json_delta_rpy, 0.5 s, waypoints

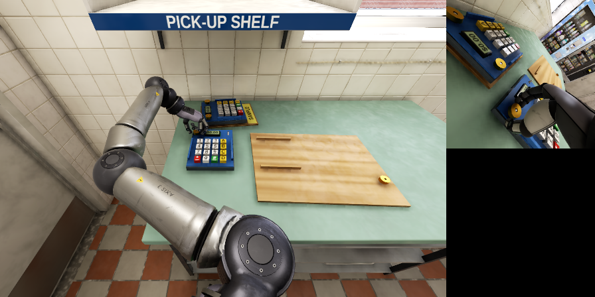R 379 -512 40, 0 0 -100, -91 -41 0, 33, tips 13 17 104, 20 62 105, 5 62 106, -8 34 53. Base. Head -67 45. Camera 83 -77 457, 28 -65 -70, -92 -39 0

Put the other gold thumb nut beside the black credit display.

{"arm": {"position": {"x": -11.9, "y": -2.1, "z": 24.5}, "rotation": {"roll": -0.2, "pitch": 0.0, "yaw": -1.2}, "grip": 0.47, "thumb": {"thumb_x": -0.1, "thumb_y": -3.1, "thumb_z": 0.0}, "index": {"index_x": 0.0, "index_y": 3.0, "index_z": 0.0}, "middle": {"middle_x": 0.0, "middle_y": 2.0, "middle_z": -1.0}, "ring": {"ring_x": 0.0, "ring_y": -0.6, "ring_z": 2.4}}}
